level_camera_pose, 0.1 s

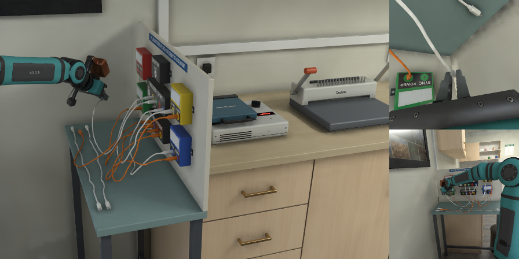R -323 650 1778, 36 64 68, -88 0 47, 10. Base. Camera 797, 1 40 92, 100 -3 0
R419663694536564568412500547010 B500500500

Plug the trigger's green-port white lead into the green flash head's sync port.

R421662693548564560422500563000
